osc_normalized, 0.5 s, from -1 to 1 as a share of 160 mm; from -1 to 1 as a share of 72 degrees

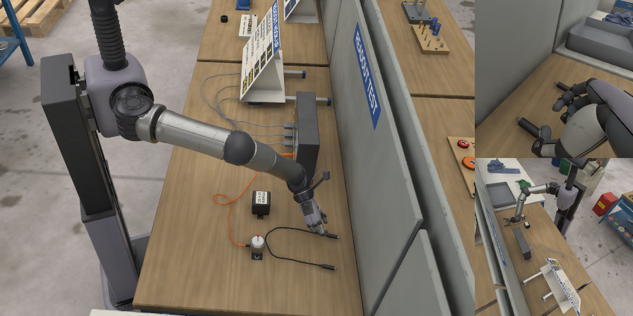R 562 -414 45, 54 -24 -81, -40 -92 0, 14, tips 14 21 91, 14 58 92, 5 37 62, -8 34 56. Base. Camera 49 -1067 1135, 22 67 -71, 95 -32 0

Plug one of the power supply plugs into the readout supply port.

[0.113, -0.041, -0.214, 0.001, 0.001, -0.009, 0.66, 0.000, 0.000, 0.000, 0.000, 0.000, 0.000, 0.000, 0.000, 0.000, 0.000, 0.000, 0.000, 0.000, 0.000, 0.000]
